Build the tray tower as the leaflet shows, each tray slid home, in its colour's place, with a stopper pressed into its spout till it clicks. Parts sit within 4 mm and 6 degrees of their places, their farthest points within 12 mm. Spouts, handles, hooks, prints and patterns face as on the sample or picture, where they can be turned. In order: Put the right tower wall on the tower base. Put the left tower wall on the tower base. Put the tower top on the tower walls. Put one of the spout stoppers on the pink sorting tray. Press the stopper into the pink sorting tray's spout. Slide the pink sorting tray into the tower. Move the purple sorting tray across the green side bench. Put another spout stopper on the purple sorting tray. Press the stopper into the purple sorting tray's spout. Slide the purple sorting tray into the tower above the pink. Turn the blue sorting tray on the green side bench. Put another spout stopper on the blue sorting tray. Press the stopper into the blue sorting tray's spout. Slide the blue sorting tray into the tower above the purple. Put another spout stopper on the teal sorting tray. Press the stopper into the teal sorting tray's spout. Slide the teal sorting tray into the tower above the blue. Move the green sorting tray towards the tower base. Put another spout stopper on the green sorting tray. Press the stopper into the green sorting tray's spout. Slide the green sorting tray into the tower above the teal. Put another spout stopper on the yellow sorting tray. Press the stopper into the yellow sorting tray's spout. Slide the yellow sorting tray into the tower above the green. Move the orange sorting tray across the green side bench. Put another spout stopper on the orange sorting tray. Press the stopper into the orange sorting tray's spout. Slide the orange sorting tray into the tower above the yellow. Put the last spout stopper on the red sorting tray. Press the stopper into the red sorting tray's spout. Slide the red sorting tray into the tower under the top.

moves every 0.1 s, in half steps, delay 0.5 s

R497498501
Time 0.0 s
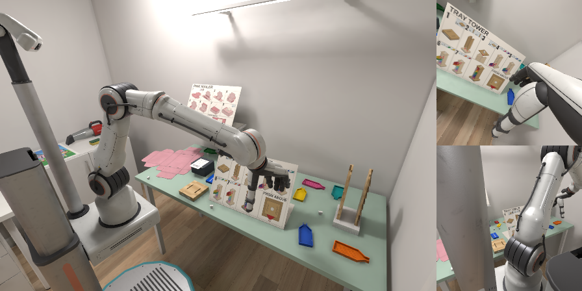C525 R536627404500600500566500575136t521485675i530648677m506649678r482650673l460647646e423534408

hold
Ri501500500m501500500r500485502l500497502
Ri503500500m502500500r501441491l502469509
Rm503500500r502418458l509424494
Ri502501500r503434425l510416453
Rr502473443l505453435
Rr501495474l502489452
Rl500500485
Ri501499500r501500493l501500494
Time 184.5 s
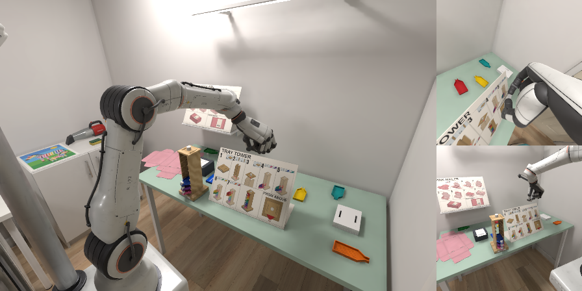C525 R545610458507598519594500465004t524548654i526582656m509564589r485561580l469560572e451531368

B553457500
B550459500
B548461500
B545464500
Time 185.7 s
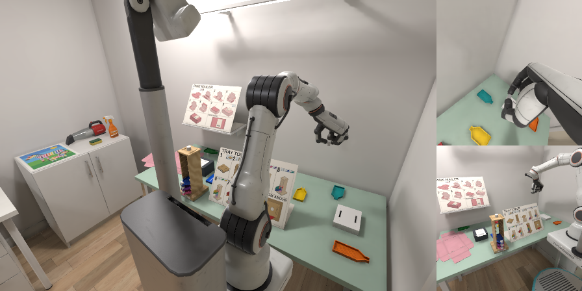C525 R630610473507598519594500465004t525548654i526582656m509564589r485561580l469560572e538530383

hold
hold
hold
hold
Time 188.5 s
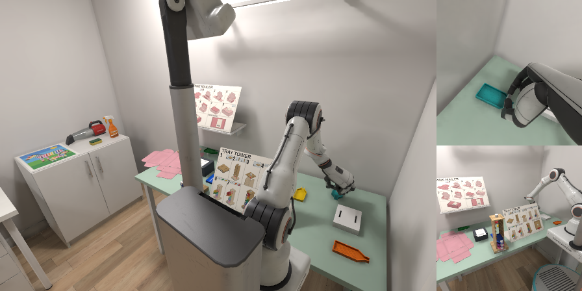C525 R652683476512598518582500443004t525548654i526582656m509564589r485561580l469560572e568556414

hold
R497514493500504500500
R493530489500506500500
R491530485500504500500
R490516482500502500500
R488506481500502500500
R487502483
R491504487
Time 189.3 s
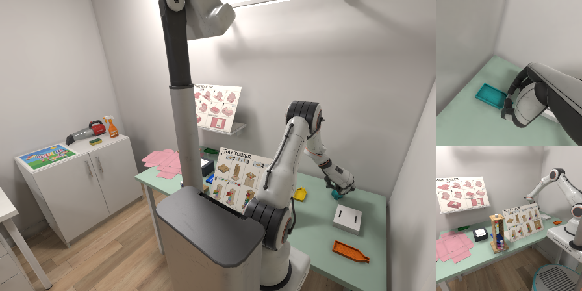C525 R652684476512598517581500442004t525548654i526582656m509564589r485561580l469560572e568556414

R498506496t500505498i500496498
R501506498t500502499i500499499
R499504497t500499500i500501500
R499502497t500498500i500501500
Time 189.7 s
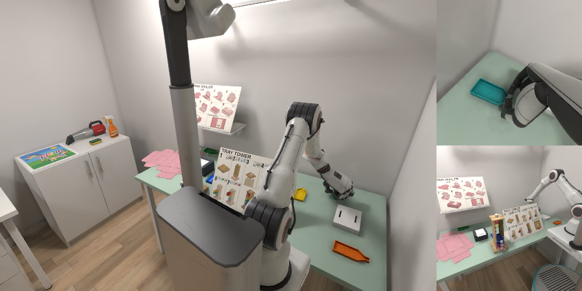C525 R650688472512598517580500440004t525548654i526582656m509564589r485561580l469560572e568557414

Rt500498500i500502500
Rt500498500i500502500
Rt500497500i500503500
Rt500498500i499504500m500499505r500498503l501498503
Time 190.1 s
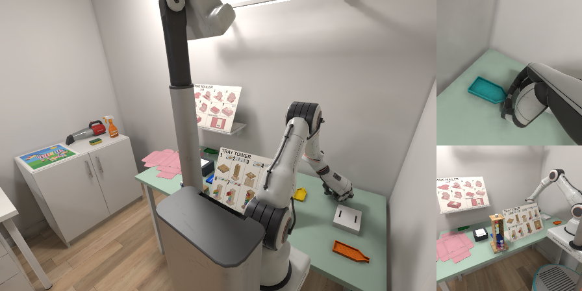C525 R649690471512598517580500440005t525548654i526583656m509564589r485561580l469560572e568557415

Rt500500501m500498510r501497505l500498505
R500494500499500502500m500497511r501495506l500497508
R500480500491498506500m500500508r501498508
R500466500483498513500t499504500i500497500m500500507r500500509l501498507
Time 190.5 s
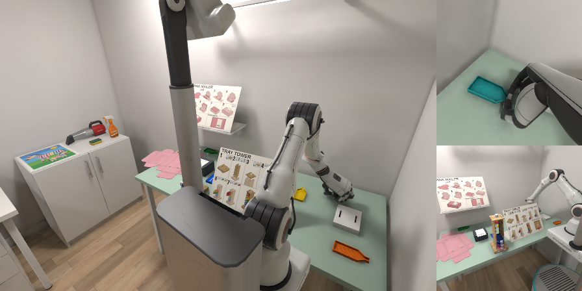C525 R649690471512598517580500440008t525545654i526585656m509564589r485561580l469560572e568557415

R500472500479496515500t500505500i501495500
R499488502479496515500r499500503l501500503
R498498499486498510500t500503500i500495500
R498500499t500502500i500495500
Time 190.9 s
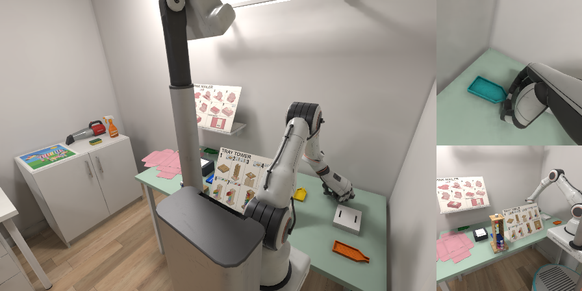C525 R649690471511598515580500440010t525544655i525589656m509561600r486557586l469556579e568557415

R499500497t500503500i501495500
R499502497t500503500i501495500
R499504497t500504500i501495500
R499504497t500504500i500495500
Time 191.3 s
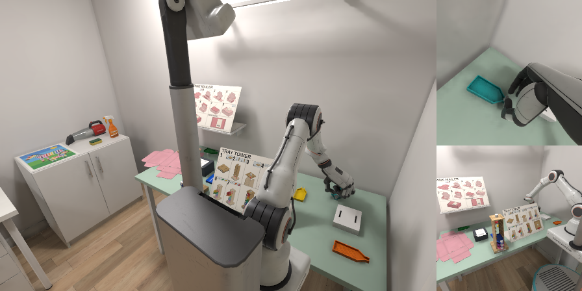C525 R648685471502600502581500442003t525549655i526585657m509562605r486557594l469555585e570560416

R499510497t500504500i500496500
R499516497t500504500
R498520499t500500499i499500500
R497526498t501510494i502490494m500500498r500500498l501500498
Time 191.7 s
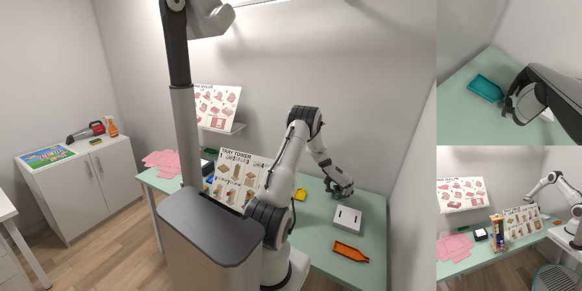C525 R648686471500600500582500442000t525552655i526579657m509562605r486557594l470555585e570561417

R498530496t503521488i504480488m500499495r500500496l501500496
R498532496t505528484i506474483r500500496
R498532496m500500495r500500496l501501496
Ri505476485m500500495r500500496l501501496
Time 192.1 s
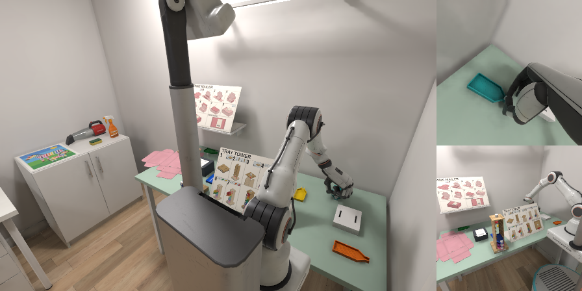C525 R648687471500600501582500442000t524556655i527575656m509562605r486557594l470555585e570561417

R497532493m500500496r500501496
Rm500500496r500501496l500501497
R497528493t505526486i505478486m500500496r500501496l500501497
R497510493t505522489i504481489m500500496r500501496l500501497
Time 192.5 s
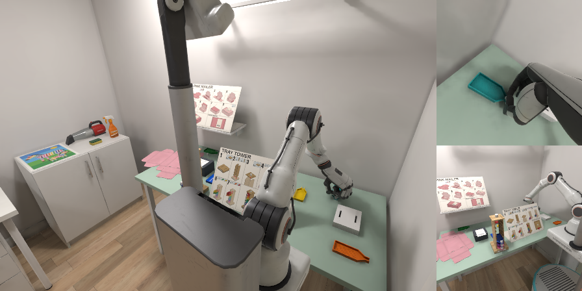C525 R648688472501600501582500442000t524558652i527572653m509561601r486557590l470556581e571562418

R497492493t504520491i503483491m500500497
R499486494501500498500t503512494i502491495m500500501r500500501l501499501
R499488497506500494500t501496500i499506500m500501506r500500505l501497504
R497492498510500492500t501486502i498518502m499500509r500499505l501498508
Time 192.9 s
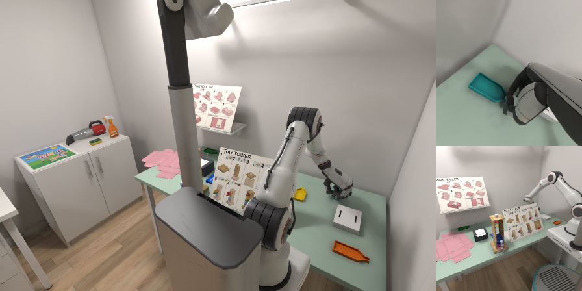C525 R648688472501600502582500442000t524558652i527572653m509561595r486557585l470557576e571562418

R497494498510500492500t500485502i497517502m499500509r499500509l500500506
R499496497509500494500i498511502m500500508l500500505
R499500497510500495500r500500503
R498508496510500495500r500500502l501500502
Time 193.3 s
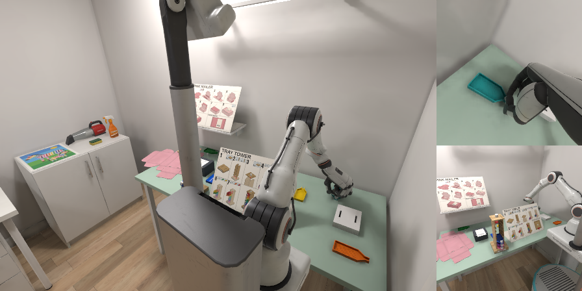C525 R648687471501600501582500442000t524558653i528572654m509561592r486558582l470558575e570561417

R498512496509500494500
R499516497
R499520497
R499520497
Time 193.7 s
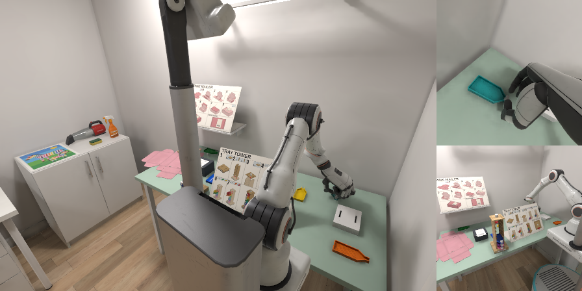C525 R648686471507599509582500442011t524543655i525591657m509561605r486557593l470555583e568557414

R498516496t500504500i500497500
R497508498t500506500i500495500
R498504499i500495500
Ri500495500
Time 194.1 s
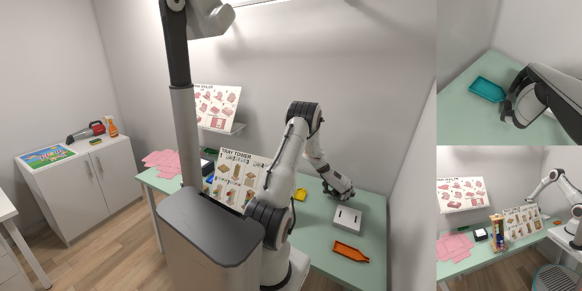C525 R648689471510599514582500442012t524542655i525591657m509561606r486557594l470556585e568557415

Rt500502500i501495500
Rt500497500i500499500
R499498497t501503498i501495497m500500498r500500498l500500498
R499496497t502510495i502490494m500499495r500500496l500500496
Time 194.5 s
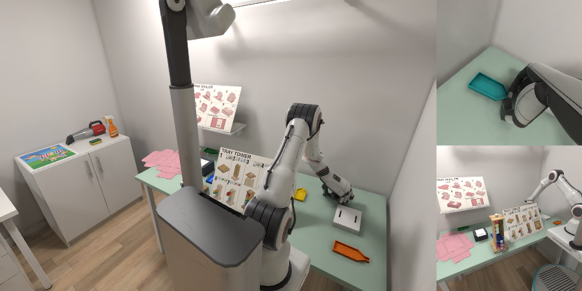C525 R648692471510599514582500442007t524546655i525588657m509561606r486557594l470556585e569558416

R499478497t502514493i503487493r500500496l501500496
R499456497501498498500i502489494m500500495r500500496l501501496
R497430498501496498500t501514495i502487494m500500495r500500496l501501496
R492412497502496501500m500500495r500501496
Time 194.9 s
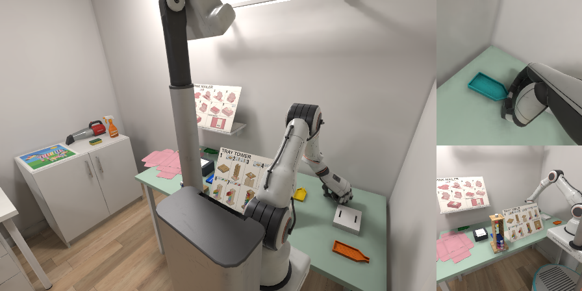C525 R648693471510599514582500442005t524547655i525584657m509561606r486557594l470556585e569559416

R484400495502494501500m500500496r500501496l500501497
R476396492500492500500t502513494m500500496r500501496l500501497
R465396492500492500500i502486493m500500496r500501496l500501497
R456402491499492502500
